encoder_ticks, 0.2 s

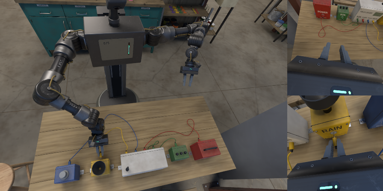R joints 93 21 -125 89 -42 -36 -22, 687 -201 54, 65 -5 -75, -7 -100 0, 12. L joints 83 98 -65 144 -62 -9 -58, 409 434 270, 68 -18 -71, -25 -97 0, 31. Torso joints 729. Camera 872 -90 1020, -48 23 -85, 25 96 12
3103,2287,628,3062,1569,1640,1799,12,2995,3167,1305,3685,1345,1946,1386,31,729

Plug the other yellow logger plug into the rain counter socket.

3101,2283,628,3043,1577,1651,1786,0,2995,3167,1304,3685,1346,1946,1385,31,729
